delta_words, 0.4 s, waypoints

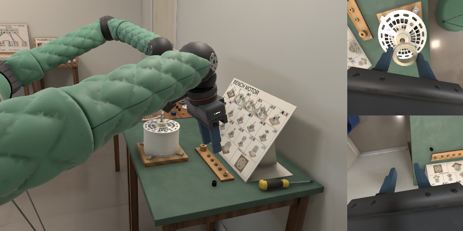R 101 300 612, 24 96 11, -39 -1 92, 40. L -44 334 999, 0 100 0, -99 0 15, 53. Camera 540, 1 35 94, 100 -3 0

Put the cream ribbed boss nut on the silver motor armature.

R right 1 up 1 away 1 L right 7 down 27 near 12 tipaway 0 close 10
